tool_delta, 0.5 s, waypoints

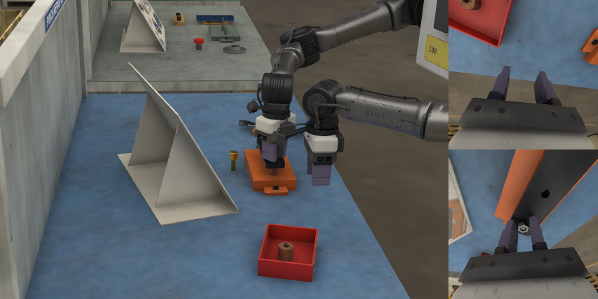R 141 700 1618, 0 100 0, 72 0 69, 25. L 219 647 1387, 1 100 0, -8 0 100, 46. Base. Camera 787, 1 39 92, 100 -2 0

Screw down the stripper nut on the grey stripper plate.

R501499499500500365500 L501500499 B500500500
